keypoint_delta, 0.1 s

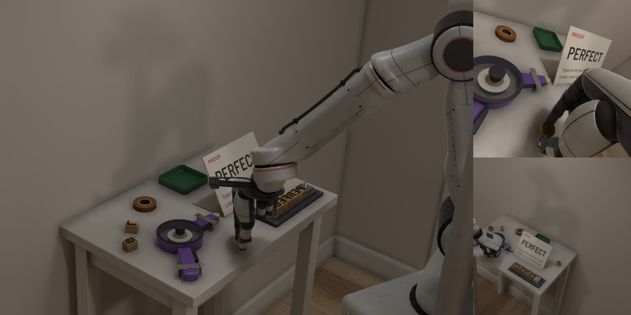R 69 961 1469, -3 100 -1, -13 0 99, 8, tips 21 45 176, 22 88 178, 9 62 93, -14 58 83, -30 58 75. Camera 993, 3 46 89, 100 -6 0

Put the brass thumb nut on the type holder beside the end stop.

R526470515468499512477498496t501515496i502486496m500500497r499501497l500501498
